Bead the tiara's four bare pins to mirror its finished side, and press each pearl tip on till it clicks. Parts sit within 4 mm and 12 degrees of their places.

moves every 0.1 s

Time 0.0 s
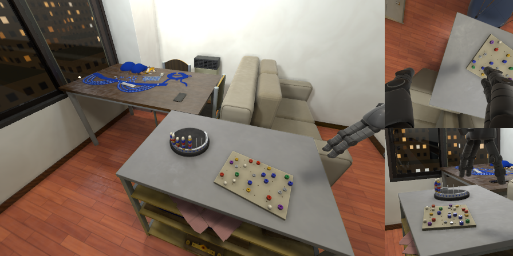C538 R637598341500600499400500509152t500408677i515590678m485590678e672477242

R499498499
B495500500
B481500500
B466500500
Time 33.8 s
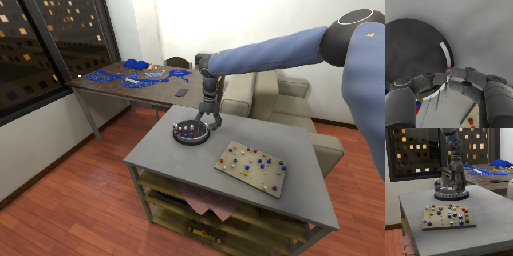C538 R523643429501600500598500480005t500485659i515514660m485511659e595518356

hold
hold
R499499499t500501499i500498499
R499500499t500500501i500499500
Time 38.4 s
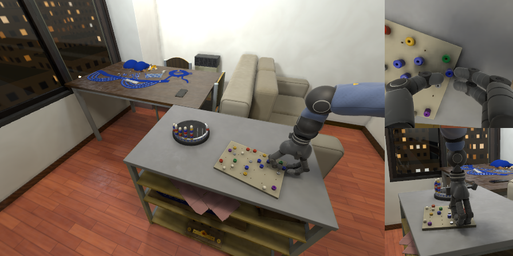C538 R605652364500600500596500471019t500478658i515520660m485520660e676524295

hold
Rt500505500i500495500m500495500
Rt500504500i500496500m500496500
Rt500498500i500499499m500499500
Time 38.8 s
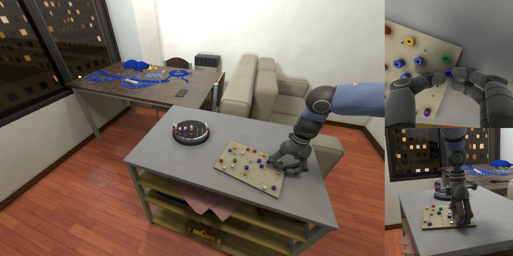C538 R605652364500600500596500471009t500483659i515515661m485514660e676524295

Rt500500499i500498498m500499499
Rt500502498i500496498m500499499
Rt500505497i500495498m500496498
Rt500505498
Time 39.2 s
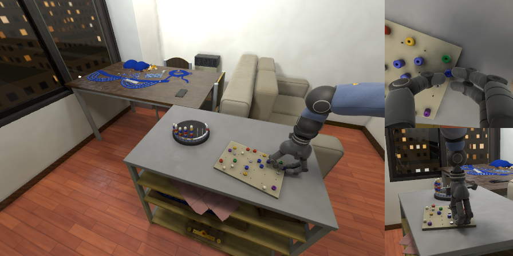C538 R605652364500600500596500471008t500483658i515515660m485513659e676524295

hold
Ri500494497
Ri500493497
Rm500499500
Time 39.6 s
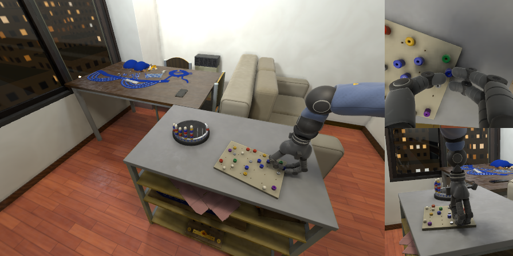C538 R605652364500600500596500471007t500483658i515515661m485510658e676524295

R499496499
R499491499
R497483501e499492498
R494473504e495485500
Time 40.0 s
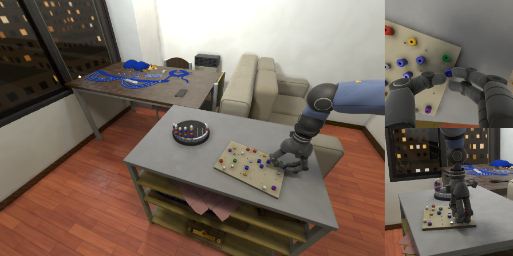C538 R604649364500600500596500471006t500483658i515515661m485509658e676523294

R485468510
R474467518
R465474525500499499500
R460482530500498499500
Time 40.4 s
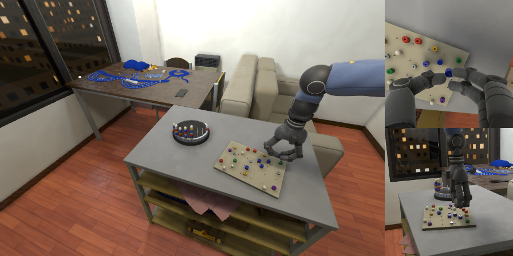C538 R595636372500600500596500471006t500483658i515515661m485509658e668514302

R457489532500498500500e466489539
R456492532e465491538
R457493531501499500500e465494536
R457493531501498500500e465496534
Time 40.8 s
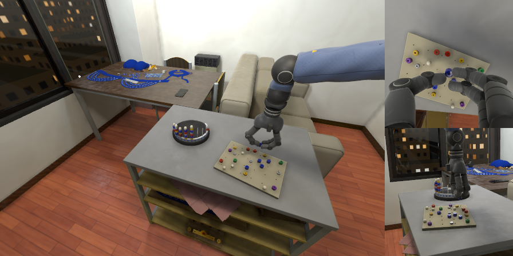C538 R578633385501600500596499473006t500483658i515515661m485509658e653509318

R457492532e463497533
R457492532500498501500e462498532
R457492531500498501500
R457492532501498500500
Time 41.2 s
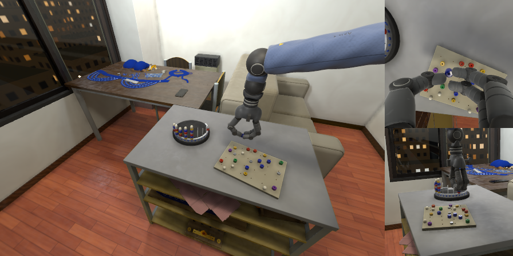C538 R560630399500600499597500476006t500483658i515515661m485509658e636507332

R458493531501498500500
R457493531501498500500
R457493531501498500500
R457492531e455500522
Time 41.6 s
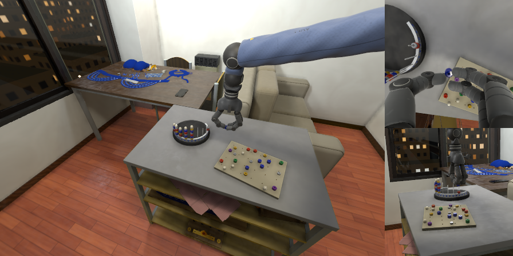C538 R542628413501600500598499479006t500483658i515515661m485509658e618507343

R457493531501499500500e454501521
R459495530501499500500e454504520
R466499525t500505498i500492496
R476504517501499500500
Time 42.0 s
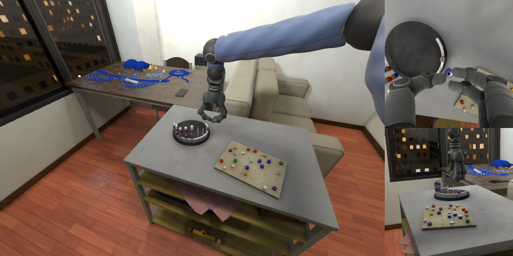C538 R526627425501600500598499480006t500483659i515515661m485509658e599508351

R487504509
R494502503
hold
hold
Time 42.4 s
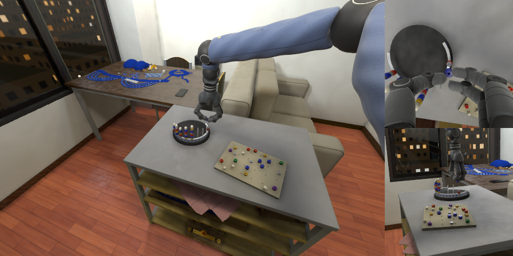C538 R523628428501600500598499481006t500484659i515515661m485509658e595509353

R499499499
hold
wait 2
R500505500
R500511502t500504498
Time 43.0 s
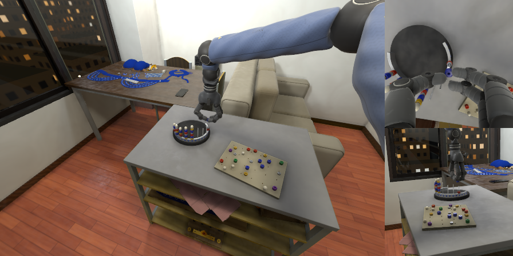C538 R523629428500600500598500481006t500484659i515515661m485509658e595510353

R500513501
R500511500
R500508499
R499508499
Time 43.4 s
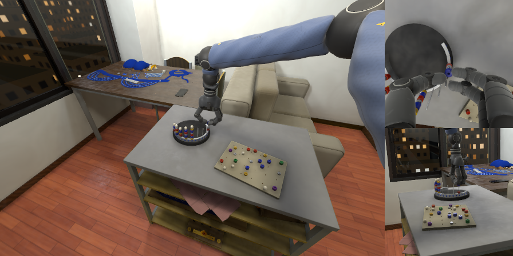C538 R523634429501600500598500481006t500483659i515515661m485509658e595513354

R499511499
R499513499
R499509499
hold
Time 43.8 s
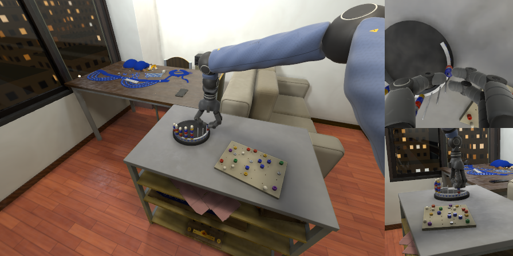C538 R523640429501600500598500481006t500483659i515515661m485509658e595516355

hold
hold
R499499499t500503498i500495497
R499500499t500501499i500498499
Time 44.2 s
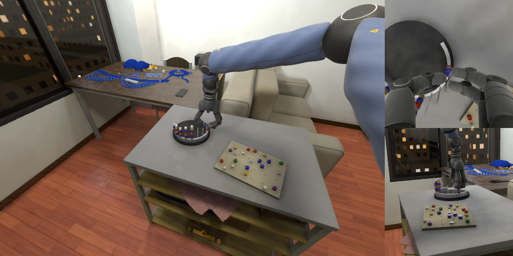C538 R523640429500600500598500481006t500483659i515515661m485509658e595516355

R499499499t500499500i500501500m500501500
R499497499t500497500i500502500m500502500
R499490499t500496500i500504500m500504500
R501482497t500495500i500505500m500508501
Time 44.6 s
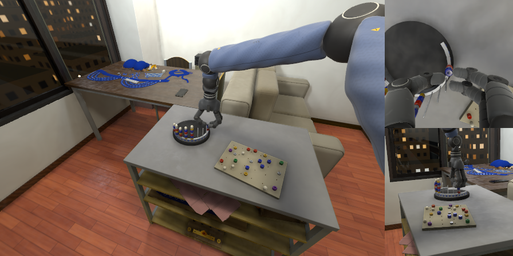C538 R523637429501600500598500481012t500480659i515517661m485512658e595515355

R509475489500501500500t500497500m500508502
R518474479500502500500
R528482469500503500500
R534493462500504500500i500500499m500502500e544494480
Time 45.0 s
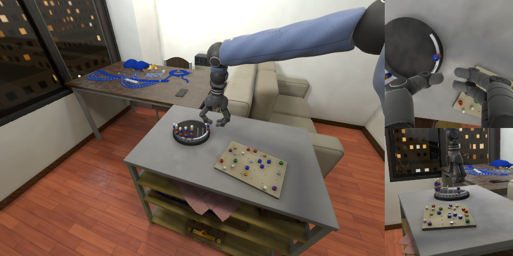C538 R532629419500600501597500477019t500478659i515520661m485519660e606509349

R537502460499506500500t500501499e546499479
R537504459499506500500m500501500e546501478
R536505459499507500500t500501500
R535504460499507500500
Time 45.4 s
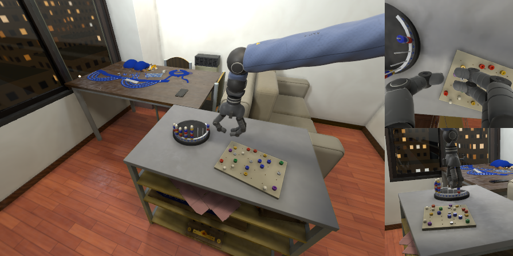C538 R548631402500600501595500468018t500479658i515520660m485520660e625508339

R537504459499507500500
R537503459499507500500
R537503459499507500500e540505470
R536504459499507500500e538505469
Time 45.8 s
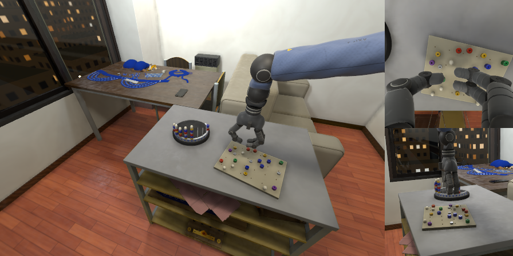C538 R564633385500600501591501459018t500479659i515520660m485520660e644510327

R535506460499506500500e537508469
R535510461499506499500
R531519466499504499500
R525527472499503500500
